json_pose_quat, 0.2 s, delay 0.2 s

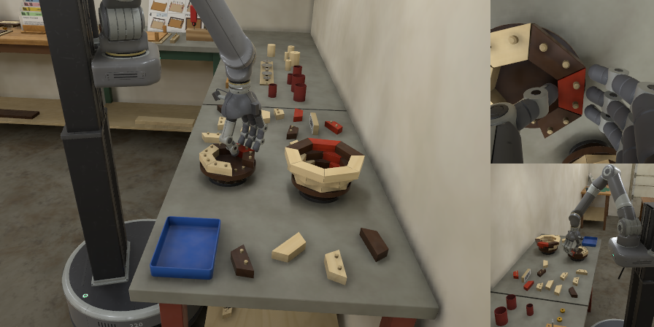R 382 -311 81, 7 4 -100, 82 56 8, 36, tips 0 -30 176, 30 28 178, 0 29 178, -30 29 178. Base. Camera 153 -1326 610, 20 85 -49, 98 -22 3
{"arm": {"position": [0.382, -0.311, 0.081], "rotation": [0.021, 0.465, 0.884, 0.032], "gripper": 0.036, "thumb": [0.000, -0.030, 0.176], "index": [0.030, 0.028, 0.178], "middle": [0.000, 0.029, 0.178], "ring": [-0.030, 0.029, 0.178]}, "base": [0.000, 0.000, 0.000]}

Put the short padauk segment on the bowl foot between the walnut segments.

{"arm": {"position": [0.410, -0.263, 0.110], "rotation": [0.024, 0.583, 0.812, 0.026], "gripper": 0.070, "thumb": [0.000, -0.048, 0.176], "index": [0.030, 0.043, 0.178], "middle": [0.000, 0.043, 0.178], "ring": [-0.030, 0.043, 0.178]}}
